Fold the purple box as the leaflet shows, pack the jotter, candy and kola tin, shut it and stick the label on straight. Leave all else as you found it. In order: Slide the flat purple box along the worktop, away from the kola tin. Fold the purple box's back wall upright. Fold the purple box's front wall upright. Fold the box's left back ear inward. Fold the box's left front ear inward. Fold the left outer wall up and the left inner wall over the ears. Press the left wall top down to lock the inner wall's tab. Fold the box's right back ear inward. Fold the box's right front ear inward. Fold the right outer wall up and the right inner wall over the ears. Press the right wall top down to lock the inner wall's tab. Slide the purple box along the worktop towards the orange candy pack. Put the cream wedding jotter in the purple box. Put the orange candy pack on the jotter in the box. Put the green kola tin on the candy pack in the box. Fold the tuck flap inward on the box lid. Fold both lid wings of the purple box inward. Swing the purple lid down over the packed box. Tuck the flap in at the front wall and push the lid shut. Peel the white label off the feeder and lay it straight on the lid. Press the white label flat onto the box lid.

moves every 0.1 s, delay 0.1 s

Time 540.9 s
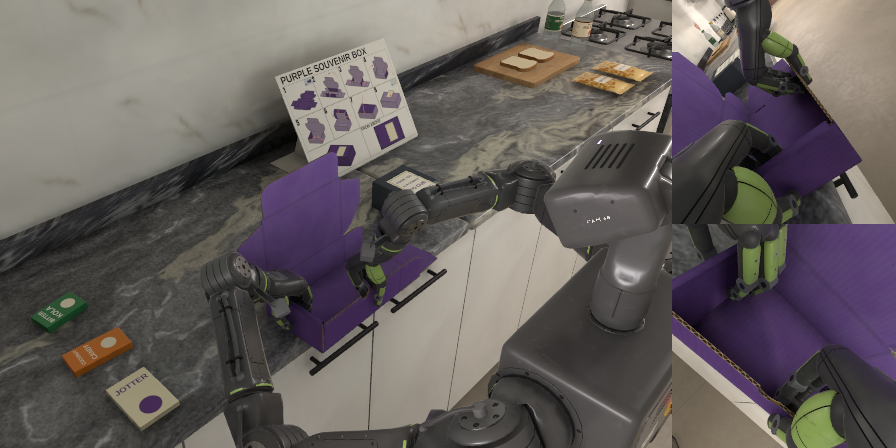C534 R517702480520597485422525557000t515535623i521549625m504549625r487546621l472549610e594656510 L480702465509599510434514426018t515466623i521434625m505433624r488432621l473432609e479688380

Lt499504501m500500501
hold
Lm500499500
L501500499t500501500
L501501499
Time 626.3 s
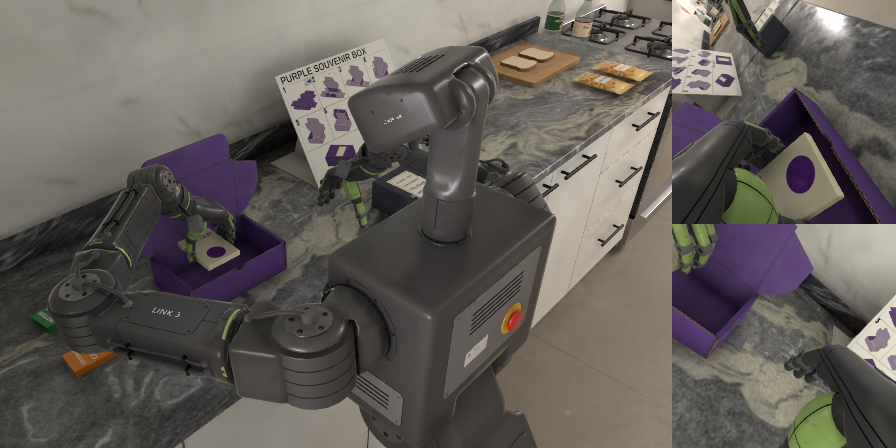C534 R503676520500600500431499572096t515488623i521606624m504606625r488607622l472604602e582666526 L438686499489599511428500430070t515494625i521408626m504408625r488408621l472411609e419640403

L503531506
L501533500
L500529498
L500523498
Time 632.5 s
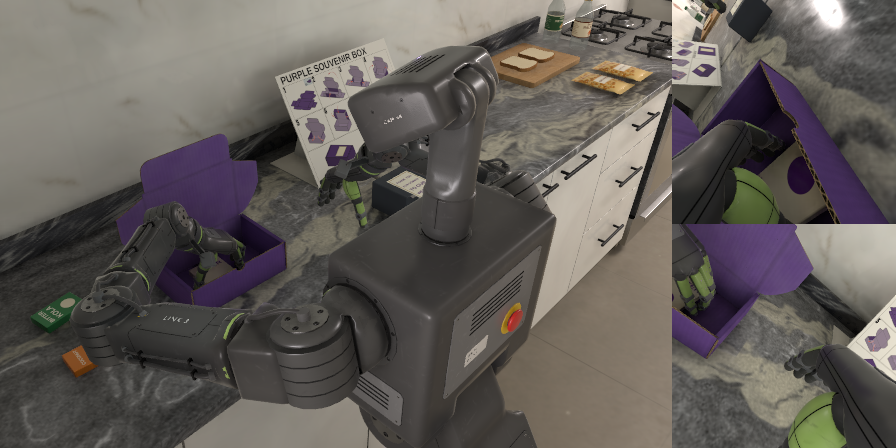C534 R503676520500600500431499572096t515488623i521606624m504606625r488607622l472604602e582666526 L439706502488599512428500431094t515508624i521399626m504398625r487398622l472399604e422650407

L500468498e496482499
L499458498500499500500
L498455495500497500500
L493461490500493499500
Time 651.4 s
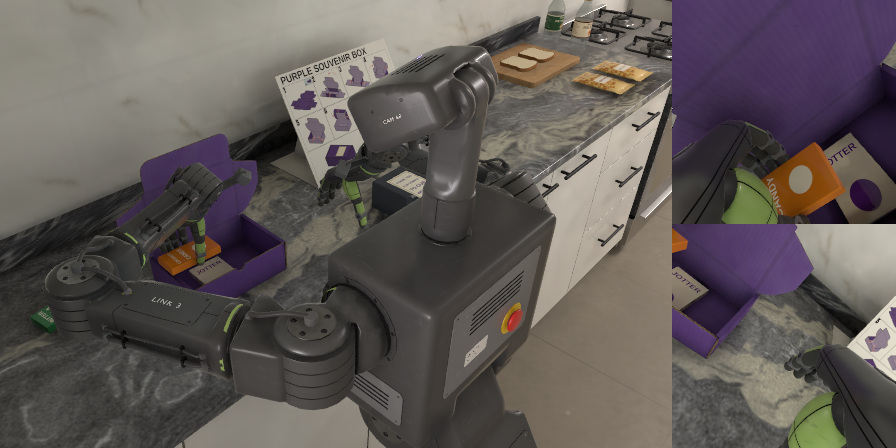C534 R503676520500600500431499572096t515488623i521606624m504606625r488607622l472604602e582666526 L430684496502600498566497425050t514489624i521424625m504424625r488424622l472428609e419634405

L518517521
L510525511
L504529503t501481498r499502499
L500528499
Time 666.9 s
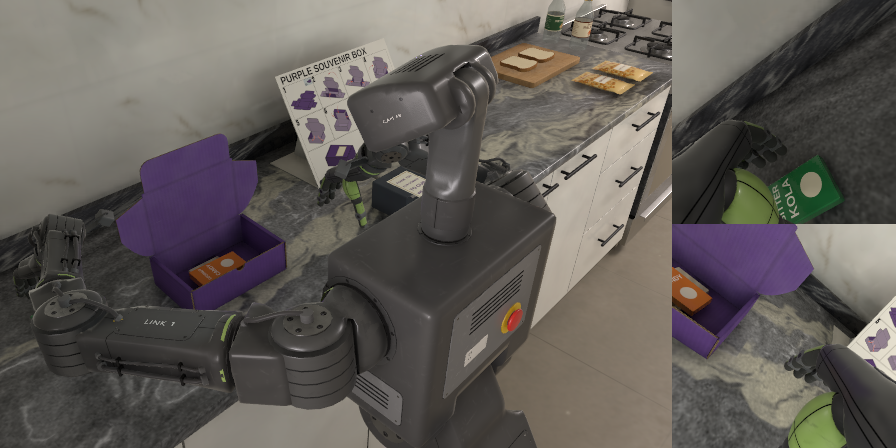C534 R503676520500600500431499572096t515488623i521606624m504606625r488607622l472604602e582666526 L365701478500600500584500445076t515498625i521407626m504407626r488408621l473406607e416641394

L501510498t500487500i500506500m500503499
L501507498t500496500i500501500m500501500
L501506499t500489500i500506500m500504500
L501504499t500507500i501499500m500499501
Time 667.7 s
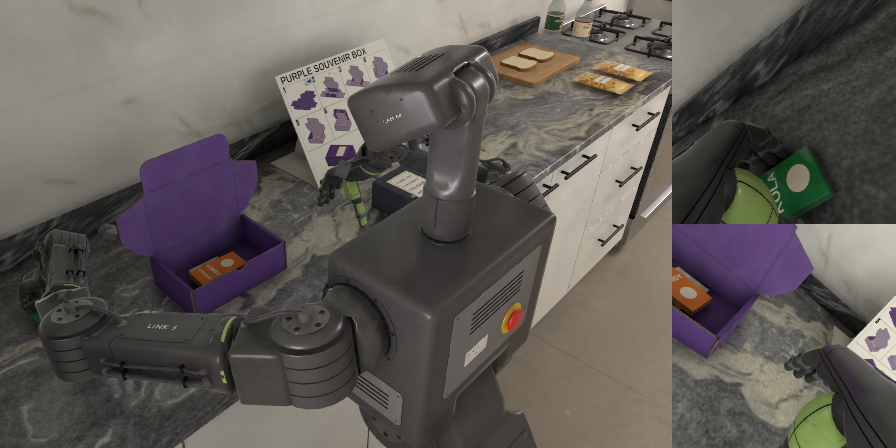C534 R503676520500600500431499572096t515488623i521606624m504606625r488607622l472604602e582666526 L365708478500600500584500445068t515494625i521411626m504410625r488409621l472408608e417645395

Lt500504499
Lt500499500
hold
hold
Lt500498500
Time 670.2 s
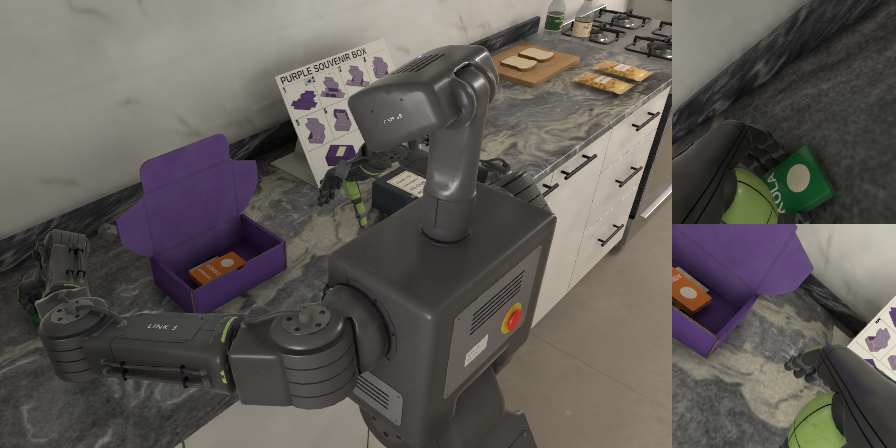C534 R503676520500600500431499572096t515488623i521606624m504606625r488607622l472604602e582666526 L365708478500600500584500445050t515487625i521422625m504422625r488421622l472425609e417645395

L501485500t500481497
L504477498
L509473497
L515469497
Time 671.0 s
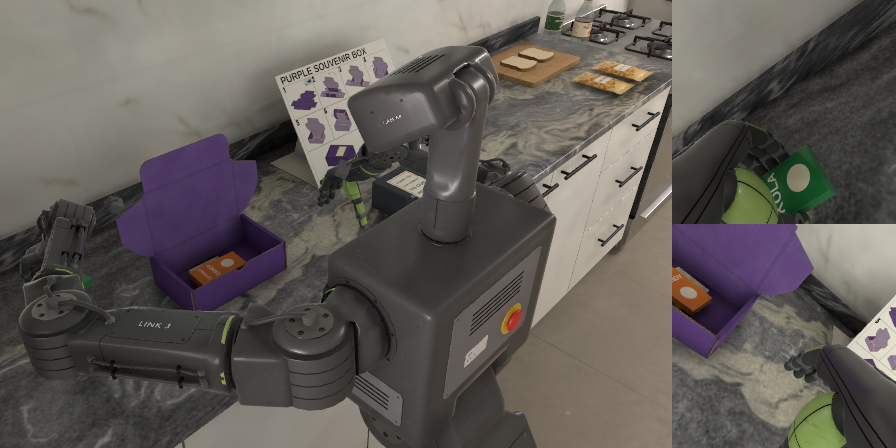C534 R503676520500600500431499572096t515488623i521606624m504606625r488607622l472604602e582666526 L371692477499600500584501445050t515487625i521422626m504421625r488421622l472425609e415637390

hold
hold
hold
hold
hold
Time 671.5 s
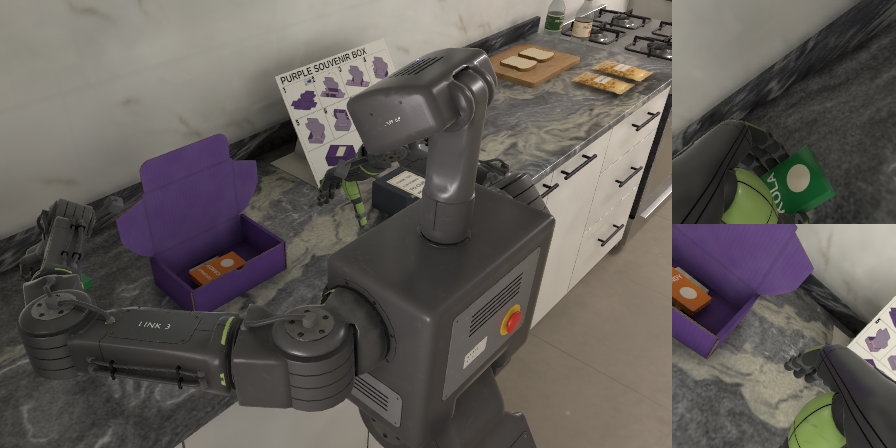C534 R503676520500600500431499572096t515488623i521606624m504606625r488607622l472604602e582666526 L371692477500600500584500445050t515487624i521422626m504421625r488421621l472425609e415637390

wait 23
Lt498482497r500502500
hold
hold
hold
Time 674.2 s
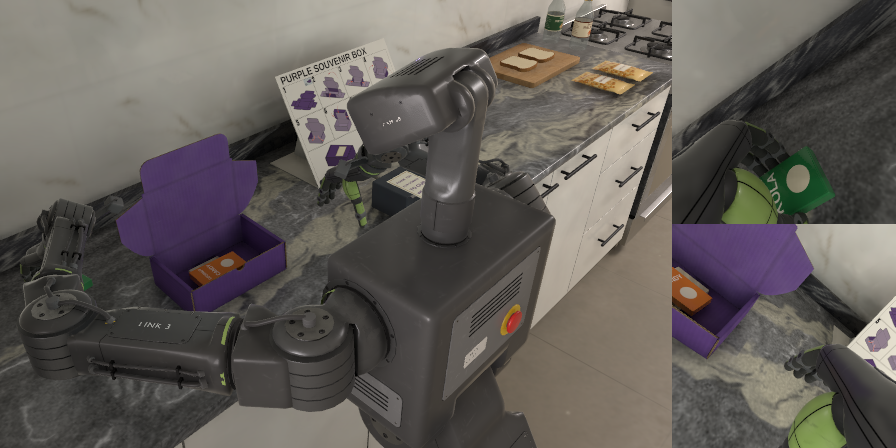C534 R503676520500600500431499572096t515488623i521606624m504606625r488607622l472604602e582666526 L371692477500600500584500445050t514487624i521422626m504421625r488421622l472425609e415637390

hold
hold
Lt501482497
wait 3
L522492495500502500500
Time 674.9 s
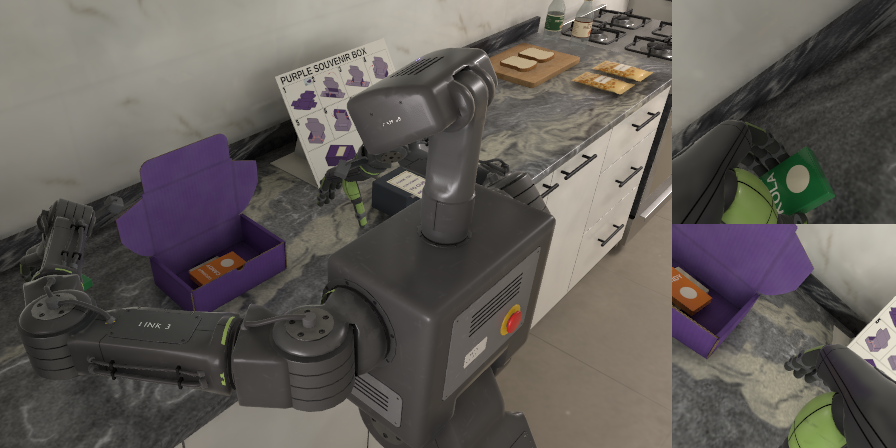C534 R503676520500600500431499572096t515488623i521606624m504606625r488607622l472604602e582666526 L371692477500600500584500445050t514487624i521422626m504421625r488421622l472425609e415637390

L544485490500503500500
L554481486501504500500
L553482487500504500500
L551485491500504499500e499490490
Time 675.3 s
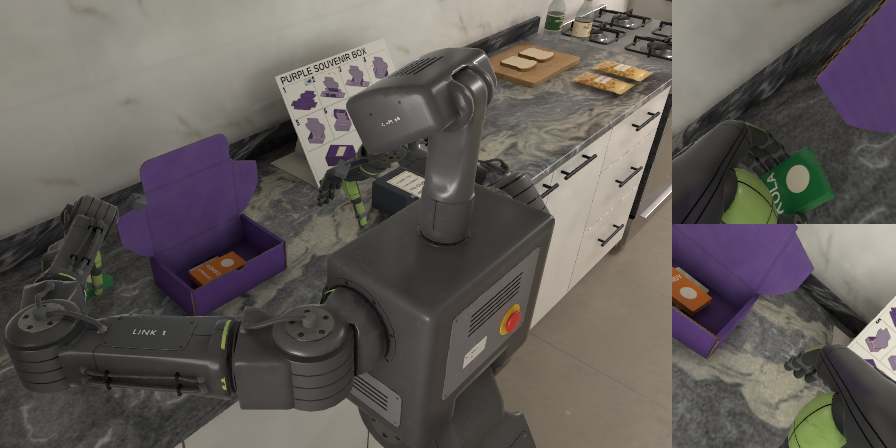C534 R503676520500600500431500572096t515488623i521606624m504606625r488607622l472604602e582666526 L386687474499600500581501442050t514487624i521422626m504421625r487421622l472425609e414635382

L550488498500504499500t502482498e499492499
L547492511499504499500e500496514
L544497524499505500500e502499529
L541500534500505500500e504500539
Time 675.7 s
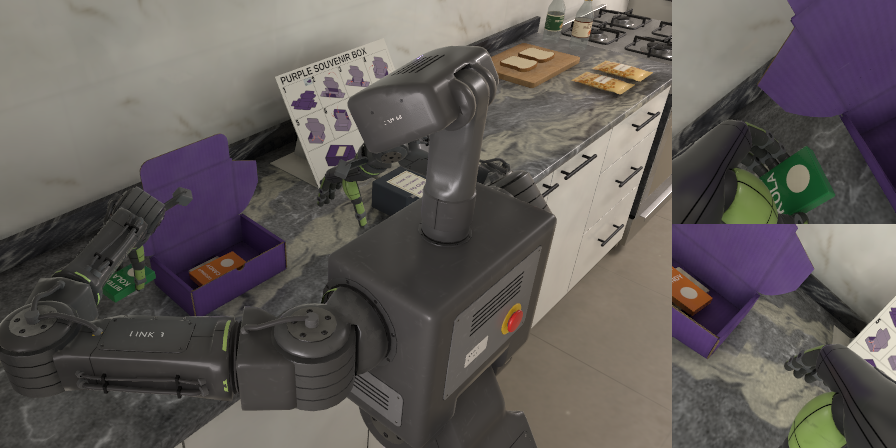C534 R503676519500600500431500572096t515488623i521606624m504606625r488607622l472604602e582666526 L406682473500600500578500437050t514487624i521422626m504421625r488421622l472425609e414632381

L539502539500504499500e508501544
L539502540500504499500e511502547
L538502539500504500500e514502546
L537504538500504500500e516502543
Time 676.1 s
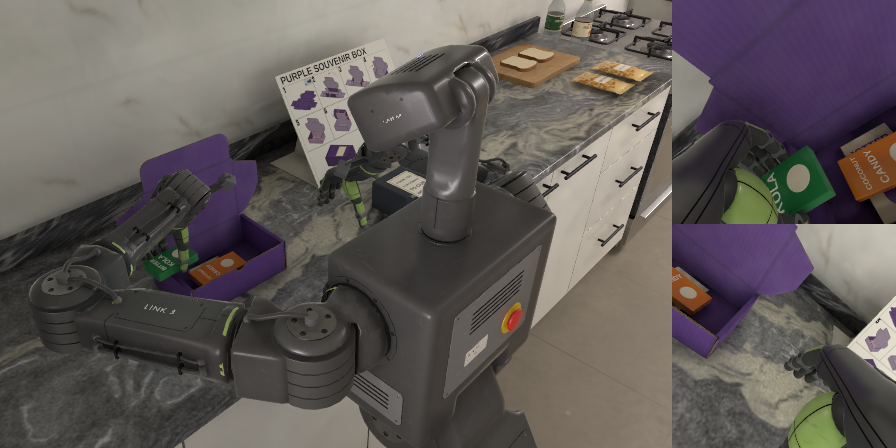C534 R503676520500600500431500572096t515488623i521606624m504606625r488607622l472604602e582666526 L423683489500600500574500432050t515487624i521422626m504421625r488421622l472425609e417633399

L534506535500504500500
L526514527501503500500
L517521517501502500500
L508526507
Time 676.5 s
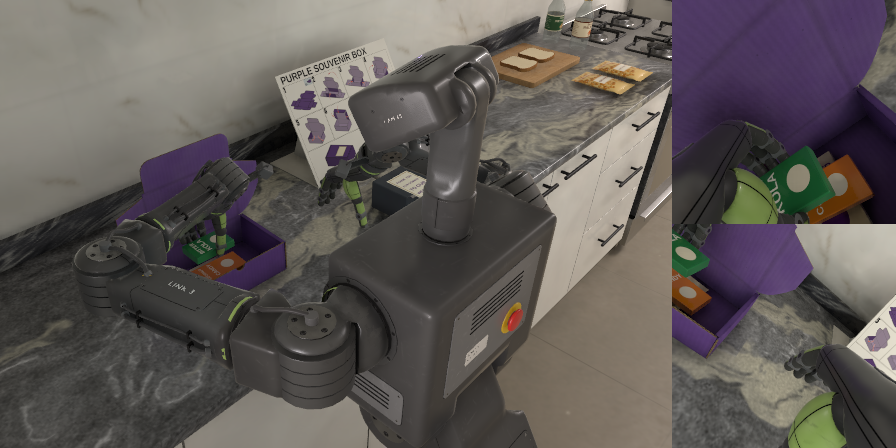C534 R503676520500600500431499572096t515488623i521606624m504606625r488607622l472604602e582666526 L437687504500600499570499428050t515487624i521422626m504421625r488421622l472425609e424635415

L502525501
L500521498
L500514498
L500507499
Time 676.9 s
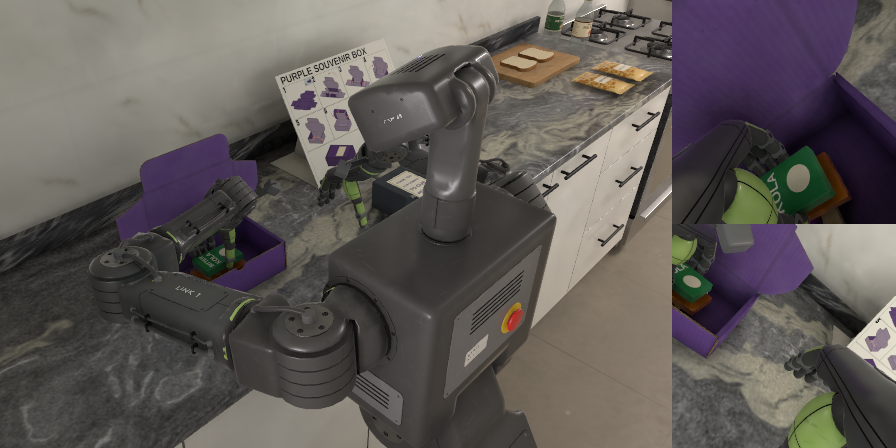C534 R503676520500600500431499572096t515488623i521606624m504606625r488607622l472604602e582666526 L439698506501600500569499428050t515487624i521422626m504421625r488421622l472425609e426641417

hold
hold
hold
hold
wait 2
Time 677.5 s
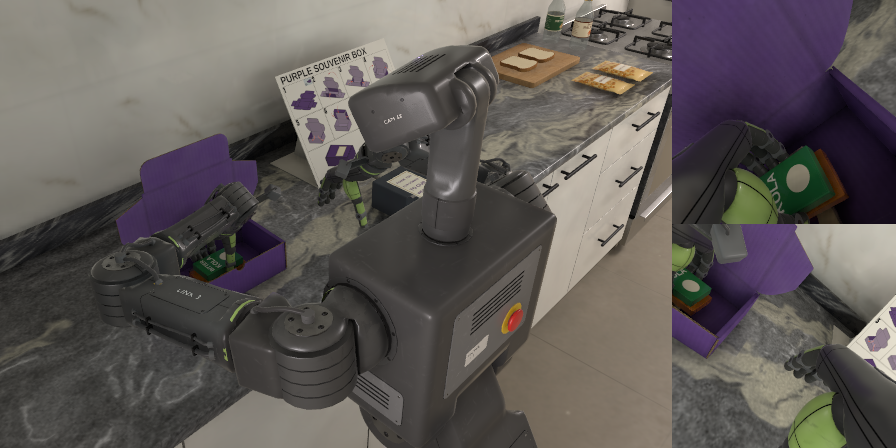C534 R503676520500600500431499572096t515488623i521606624m504606625r488607622l472604602e582666526 L439700507500600500569500428051t515488624i521422626m503421625r487421622l472425609e426642418

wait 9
Lt500482497
hold
hold
hold
Lt500485498i500508499m500504499r500502500
Lt500494500i500503500m500502500r500501500
Lt500501500i500499500m500499500r500499500l500499500
Lt500503500i500497500m500497500r500497500l500497500
Lt500504500i500495500m500495500r500495500l500494500
Lt500514500i500484500m500485500r500485500l500484499
Lt501520499i500479499m500478500r500475500l500477494
Lt501517499i500482499m500480500
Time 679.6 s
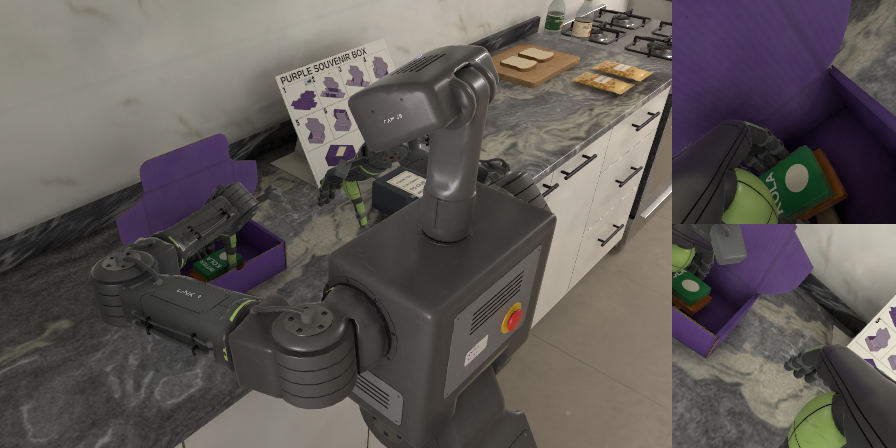C534 R503676520500600500431500572096t515488623i521606624m504606625r488607622l472604602e582666526 L439700507500600500569500428072t515497625i521410626m503410626r487410622l472412609e426642418

Lt500511498m501488499l500488494
Lt500505499i500495499l500494497
Ll499494497
L500499499m500497500
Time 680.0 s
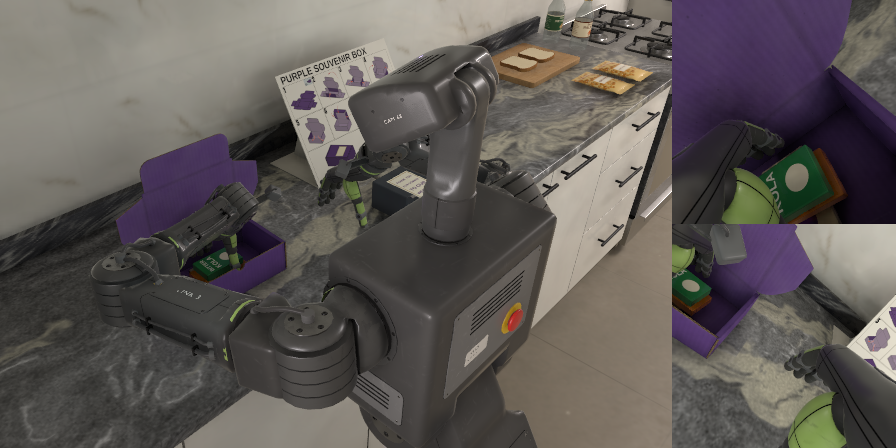C534 R503676520500600500431499572096t515488623i521606624m504606625r488607622l472604602e582666526 L440700506500600500569500428096t515512623i521395624m504396625r487393622l472398604e426642418

hold
Lm500497500
hold
Lm500498499
Lm500498499
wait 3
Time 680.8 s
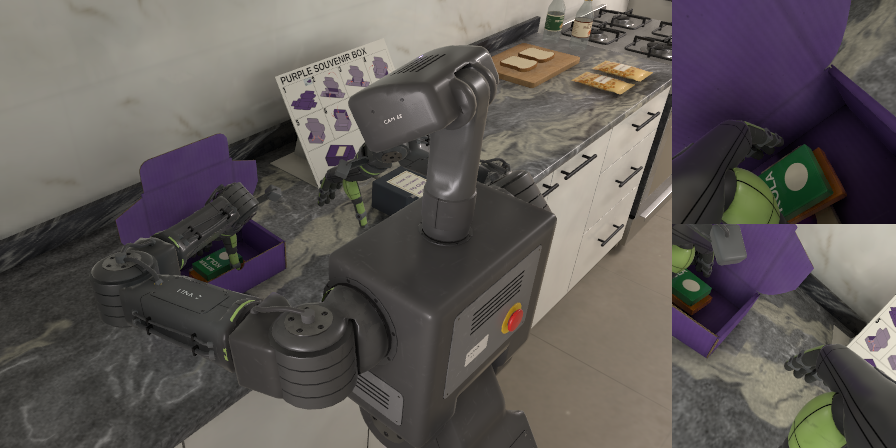C534 R503676520500600500431499572096t515488623i521606624m504606625r488607622l472604602e582666526 L440700507500600500569500428096t515513623i521394624m504393625r487393622l472396602e426642418

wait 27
Lm500498500
hold
hold
hold
Lm500498499
hold
hold
L500497498
L500486498m500499500
L500472499e499482502
L500460498500500501500
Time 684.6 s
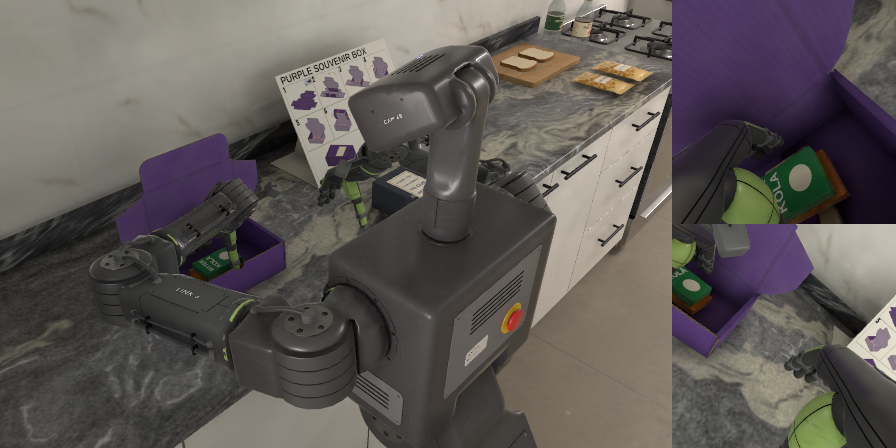C534 R503676520500600500431500572096t515488623i521606624m504606625r488607622l472604602e582666526 L440697506500600500569500428096t515512623i521394624m504393625r487393622l472396602e426641417

L501454496
L501450494m500501500
R498499497 L501449492501500501500
R486502490e485495504 L500448490502500501500e498473494
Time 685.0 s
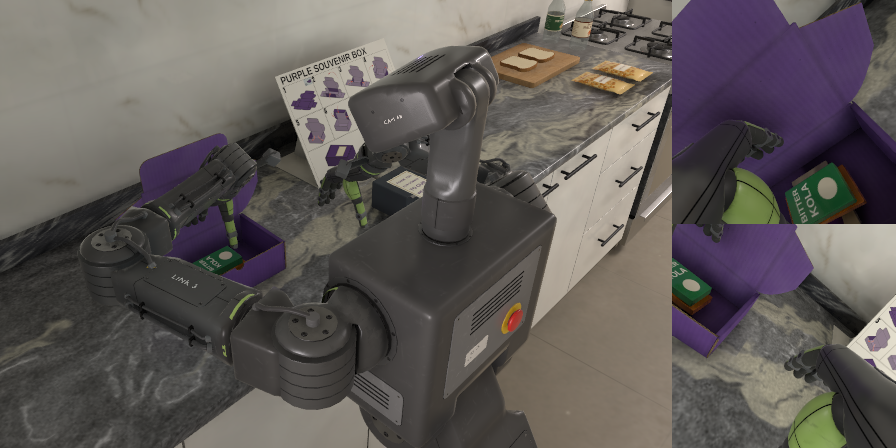C534 R503676520500600500431499572096t515488623i521606624m504606625r488607622l472604602e582666526 L440677505499600500569501428096t515512623i521394624m504393625r487393622l472396602e425631417

R471506482e470490508 L501449489502500501500e498472494
R462508478e460490507 L500448489501500501500e501473494
R461508477e457494503 L500450489501500502500e502475495
R465508478500500500500e459500497 L498452493502500502500e503477496
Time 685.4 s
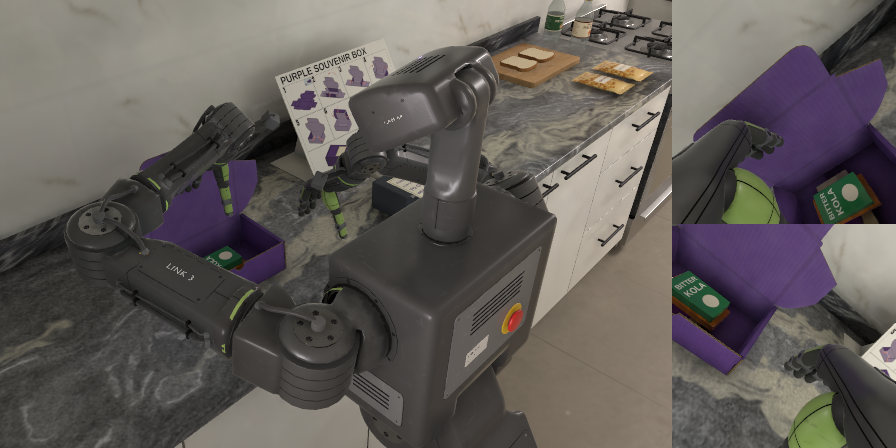C534 R490679513500600500431500572096t515488623i521606624m504606625r488607622l472604602e571663528 L439655502497600503569504428096t515512623i521394624m504393625r487393622l472396602e424620414

R469509481 L494458499
R479511486 L486468510501500501500
R489514492 L478479520501500502500
R496514497 L471487529502500502500
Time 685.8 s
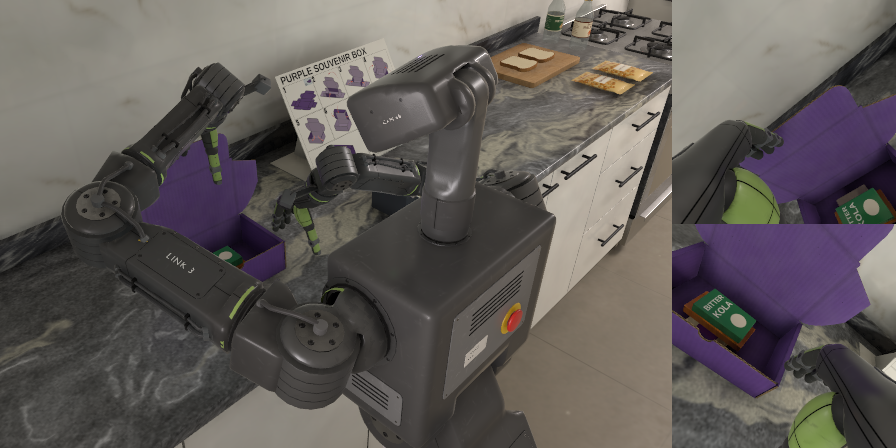C534 R479684506500600500431500572096t515488623i521606624m504606625r488607622l472604602e556664526 L435640504495600505569507428096t515513623i521394624m504393625r487393622l472396602e426612413

R500512499 L469492532502500502500
R501507499 L479496521
L492498507
R501500498
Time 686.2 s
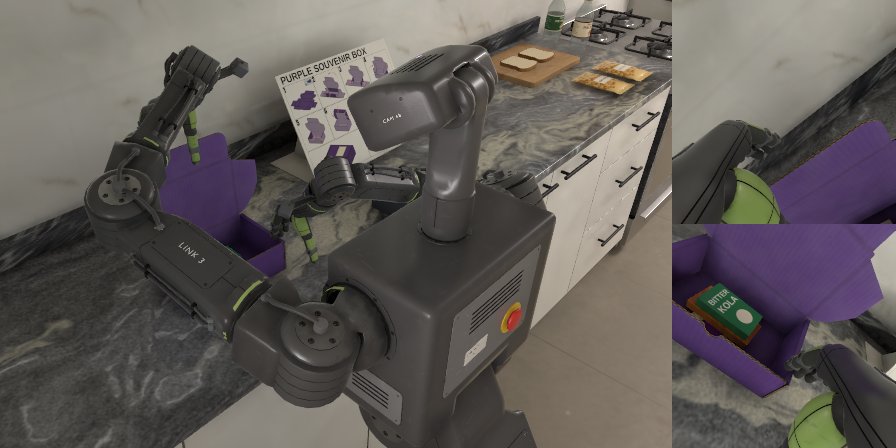C534 R478688506499600500431499572096t515488623i521606624m504606625r488607622l472604602e557667525 L424637515493600506569509428096t515512623i521394624m504394625r487393622l472396602e430611420

Rm500501500
L500500499501500500500
hold
hold
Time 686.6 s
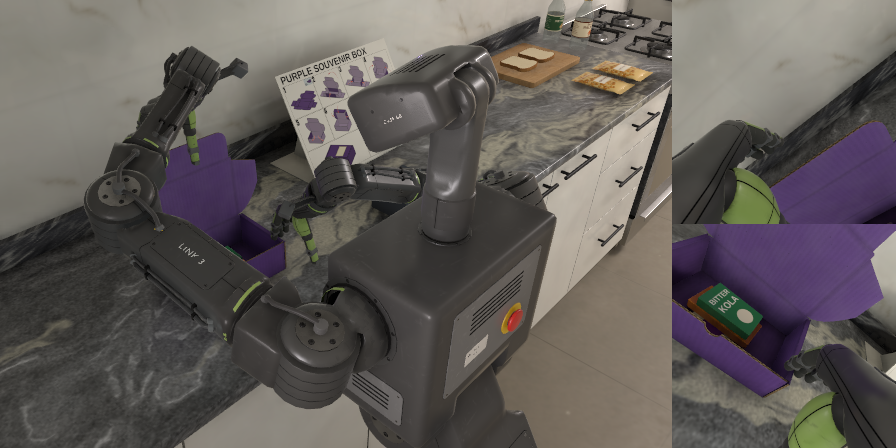C534 R478688506499600500431499572096t515488623i521606624m504607625r488607622l472604602e557667525 L424637515493600507569510428096t515512623i521394624m504394625r487393622l472396602e430612420

hold
Rm500500501
hold
hold
hold
hold
hold
hold
hold
hold
hold
hold
Rm500500499
hold
hold
hold
hold
Rm500500501
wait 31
R500501499 L497515502502500502500
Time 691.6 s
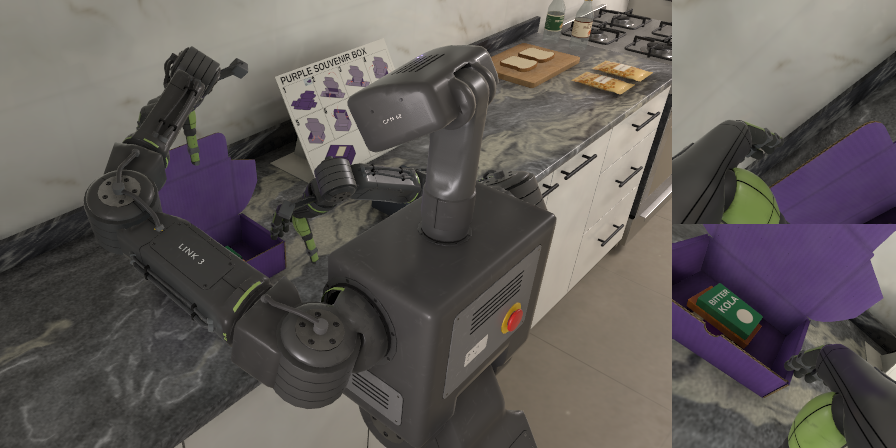C534 R478688506499600500431499572096t515488623i521606624m504606625r488607622l472604602e557667525 L424637515493600507569510428096t515512623i521394624m504394625r487393622l472396602e430612420

R500502499 L494532506505500504500e493517497
L492541507505500505500e492521495
L493538506505501505500
L498532501504501504500
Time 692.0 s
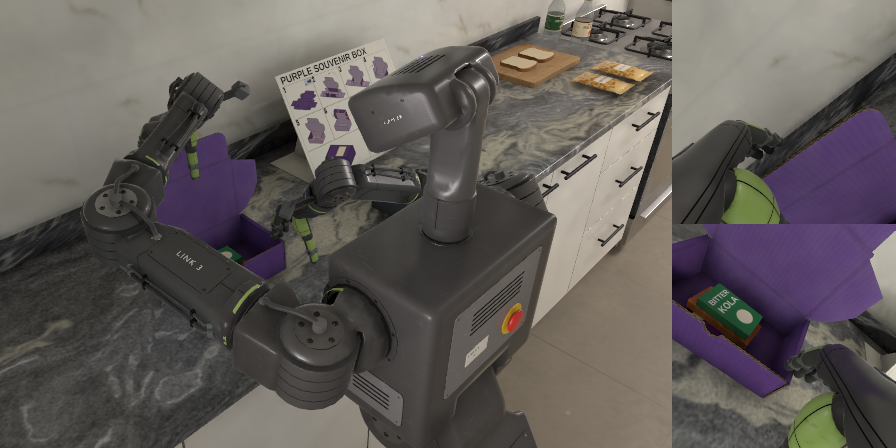C534 R478688506499600501431499572096t515488623i521606624m504606625r488607622l472604602e557667525 L422648517488599512568517429096t515512623i521394624m504394625r487393622l472396602e428617419

L505524494504500503500
L510516488504500503500
L513513485503500503500
L513513485504500504500
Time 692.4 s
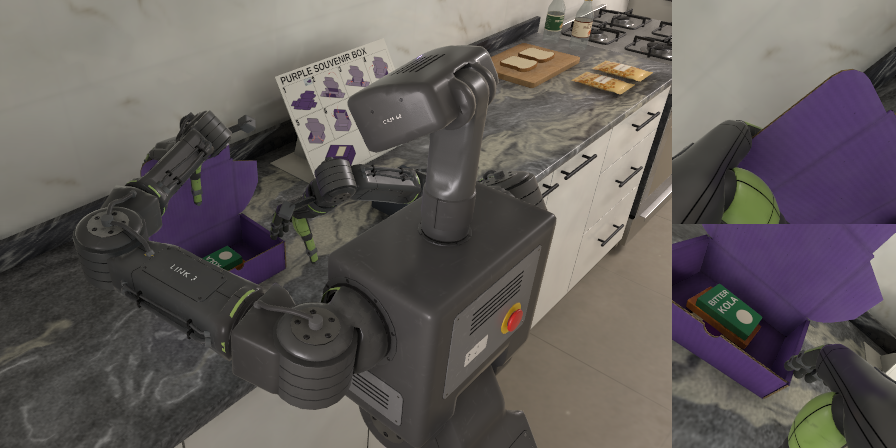C534 R478688506499600501431499573096t515488623i521606624m504606625r488607622l472604602e557667525 L423659516483597518567525430096t515512623i521394624m504394625r487393622l472396602e425624416

L511517488505499505500
L504520495507499507500e496511494
Rm501499501 L496523502508500509500
L491525507510500510500
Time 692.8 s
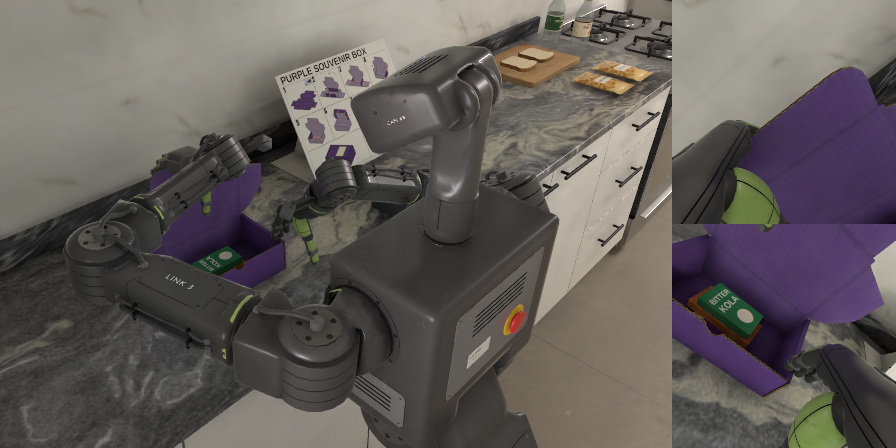C534 R479688506499600501431499573096t515488623i521606624m504608625r488607622l472604602e557667525 L427660512474592528564538433096t515512623i521394624m504394625r487393622l472396602e423626412

Rm501498501 L489523510512499511500l501500500
L489514510513499512500
L491511508513500512500i500501500
L493510507513500512500e503518504
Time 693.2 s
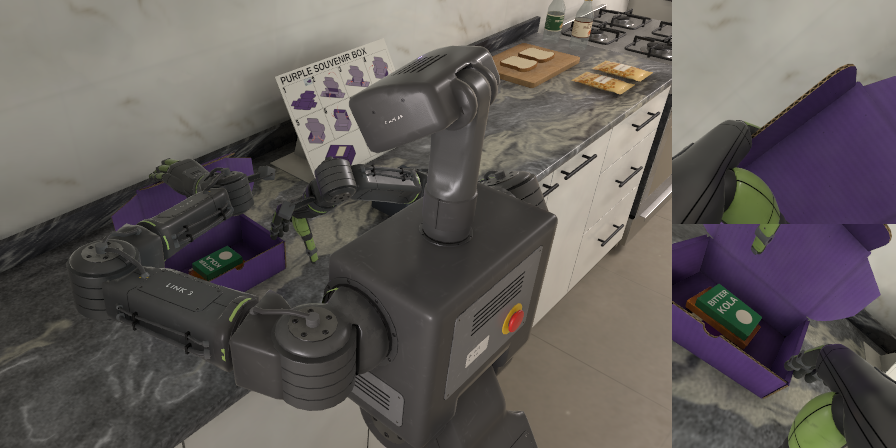C534 R478688506499600501431498573096t515488623i521606624m504605626r488607622l472604602e557667525 L423667516459581542556559441096t515512623i521393624m504394625r487393622l472395602e422634412

L493509507513500512500e503517503
L493508506513499513500i500501501e505518506
L494507506513499512500
L496505504508500507500
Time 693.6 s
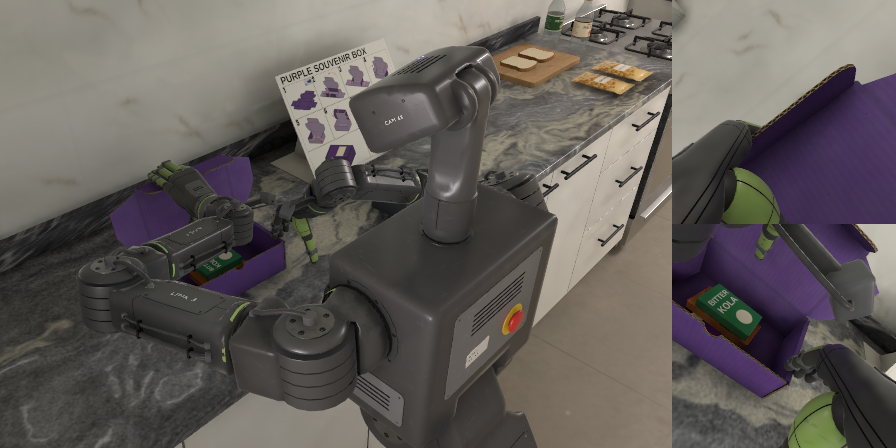C534 R478688506499600501431498573096t515488623i521606624m504606626r488607622l472604602e557667525 L420669519446563556543578454096t515512623i521394624m504394625r487393622l472395602e423641413

L498503501503500503500
Rm500501499 Li500503501
Li500503501
Rm500501500 Li500503501l499500500
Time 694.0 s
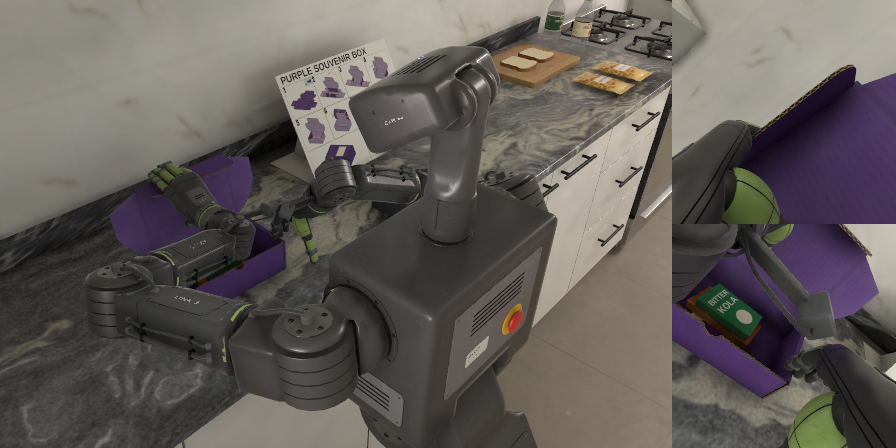C534 R478688506499600501431498573096t515488623i521606624m504606625r488607622l472604602e557667525 L419669521442554561537584460096t515512623i521393624m504394625r487393622l472395602e424644414

Li500503501
hold
Li500503501
hold
Li500503501l500498499
Li500504501
Li500505501
Li500505501
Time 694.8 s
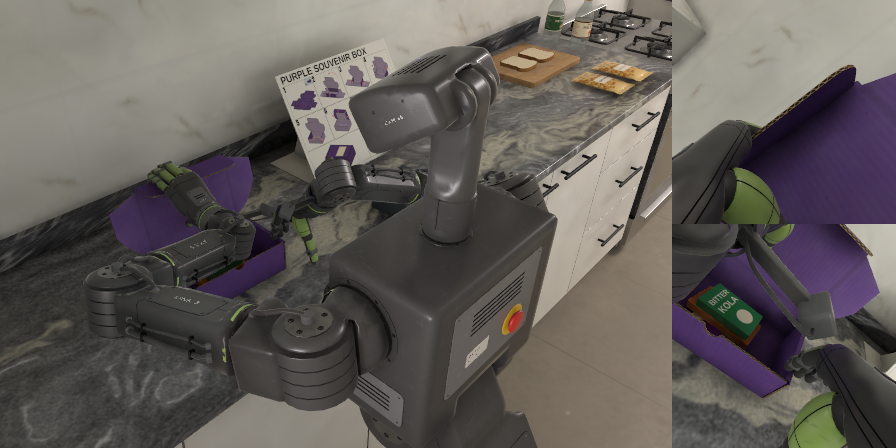C534 R478688506499600501431499573096t515488623i521606624m504606625r488607622l472604602e557667525 L419669521442554561537584460096t515513623i521395624m504394625r487393622l472395602e424644414

Li500505501
Li500506502
Li500507502l501500500
Li500508502
L499502500i500509502
Rm501500501 Li500509502
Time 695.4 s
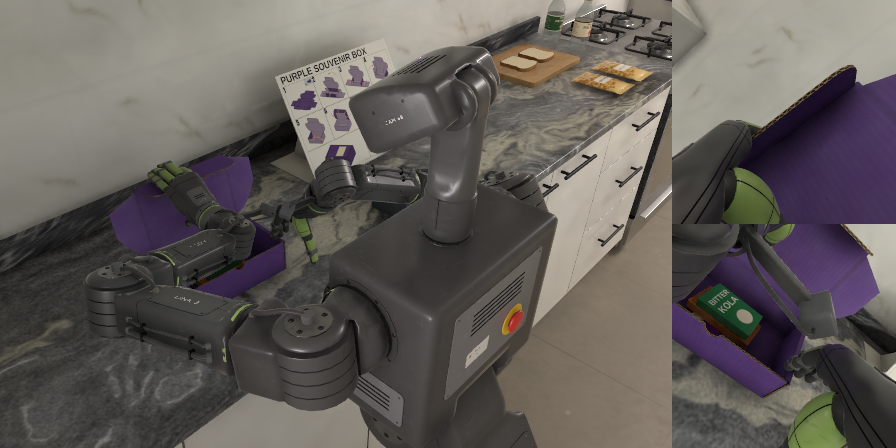C534 R478688506499600501431499573096t515488623i521606624m504606625r488607622l472604602e557667525 L419669521442554561537584461096t515512623i521399625m504394625r487393622l472395602e424644414

Li500509502
hold
Ll500501501
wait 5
Rm500501500
hold
Ll499499500
hold
Li499508502
hold
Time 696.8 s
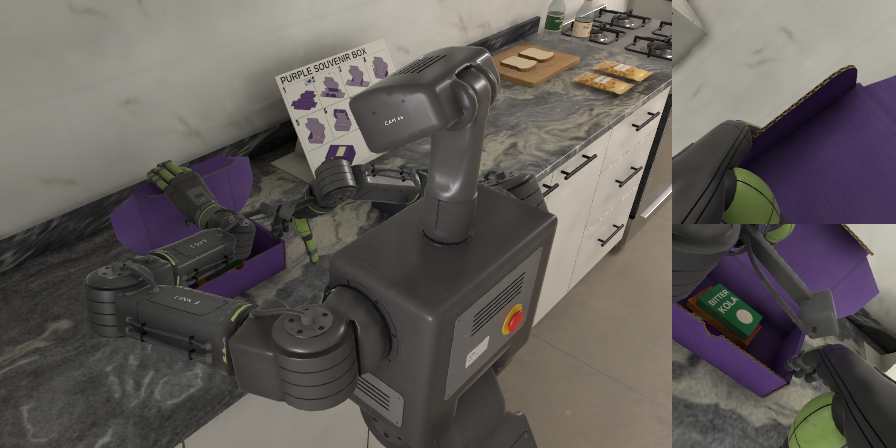C534 R478688506499600501431498573096t515488623i521606624m504606625r488607622l472604602e557667525 L419669521442554561537584461096t515512623i521401626m504394625r487393622l472396602e424644414

Rm501501500
Ll500498499
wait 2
Li500508502
Ll501499500
Li500509502
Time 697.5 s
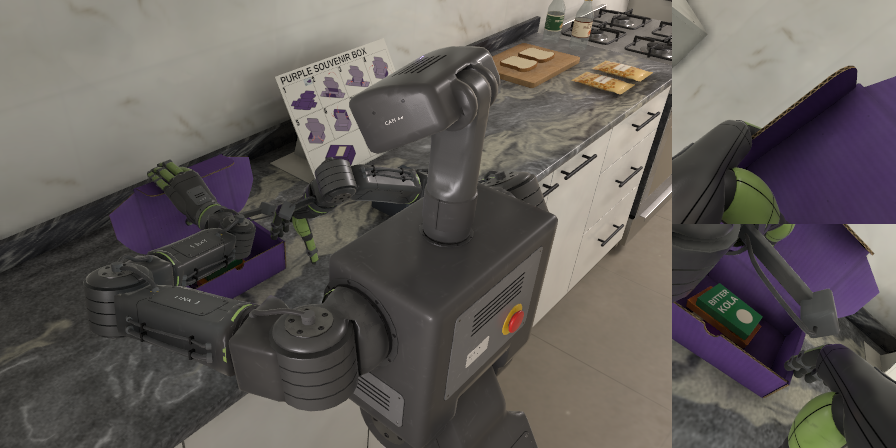C534 R478688506499600501431499573096t515488623i521606624m504607625r488607622l472604602e557667525 L419669521442554561537584461096t515512623i521400626m504394625r487393622l472395602e424644414

Li500509502l501500500
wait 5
Ll499500500
hold
Li500508501
hold
Li500508502
hold
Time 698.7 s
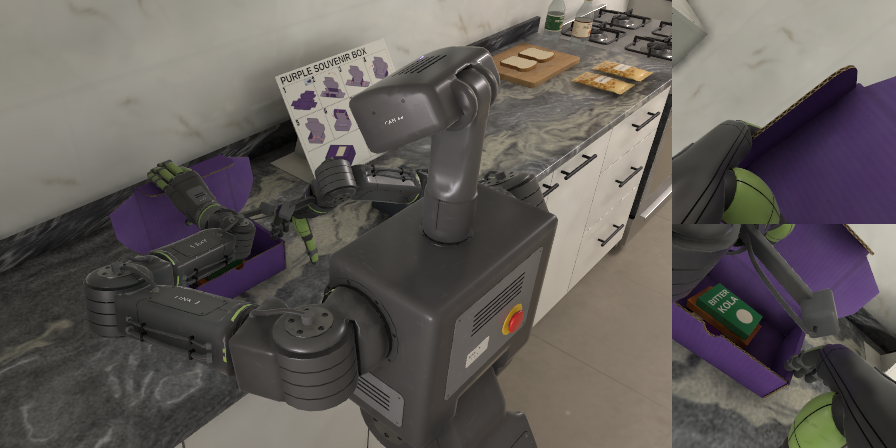C534 R478688506499600501431499573096t515488623i521606624m504606625r488607622l472604602e557667525 L419669521442554561537584461096t515512623i521401626m504394625r487393622l472396603e424644414

Rm500501500
Rm500501500 Li500509502l500498499
Rm500500501
Rm500500501 Ll500498499
Li500508501
Rt500515502i500486502m500490500r500490500l500493504 L501500498497500497500t500486501i500503501m500510500r500509500
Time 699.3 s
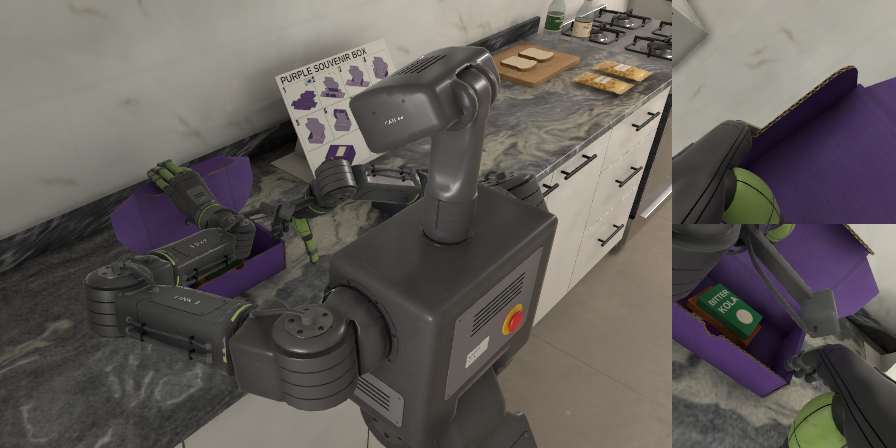C534 R478688506499600501431498573096t515488623i521606624m504606626r488607622l472604602e557667525 L419668521442554561537584461096t515512623i521401626m504394625r487393622l472395602e424644414

Rt500517502i500483502m500488500r500488500l500491505 L505488493491499492500t500483501i500499500m500512500r500512500l500501501
Rt500515501i500486501r500488500 L510476487487499488500t500485501i500498500m500512500r500511500
Rt500510500i500490500m500487501r500488500l500491504 L517468482487500488500t500487500m500512500r500511500e493468491
Rt500509500i500490500m500487501r500488500l500489503e500501499 L521465476490500490500t500487500m500512500r500512500e494468490
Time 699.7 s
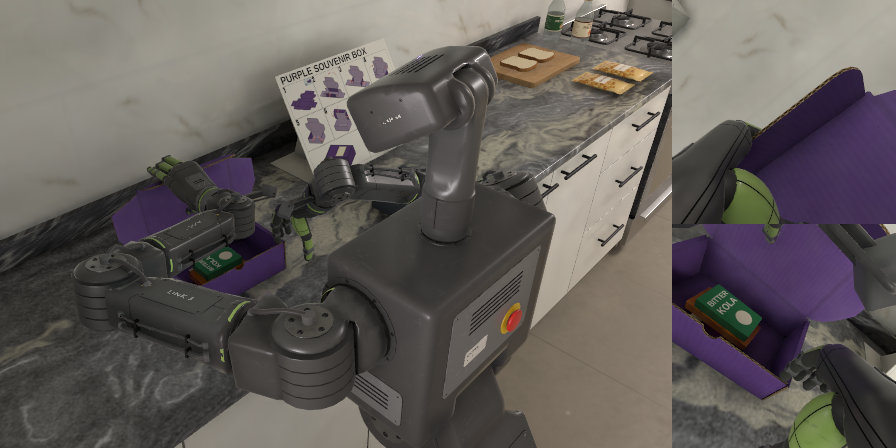C534 R478688506499600501431498573075t515505625i521589626m504601625r488594622l472596607e557667525 L422663517450568553547573451078t515496624i521399626m504406625r487406622l472396602e422639412

Rt500510500i500490500m500487501r500488500l500489502 L522465471493500491500t500494500i500498499m500512500r500511500e495472488
R502498499t500503499i500501499m500488500r500494500l500492500 L517469466497500489500t500494500m500506500r500510500
R501488501498500500500t500502499m500488500r500495500 L506476461502501486500t500494500i500502501m500499500r500496500
R501479507497502504500t500502500i500503500m500488500r500496500l500497500 L493482456508501483500t500499500i500498499m500502500r500502500l500501501
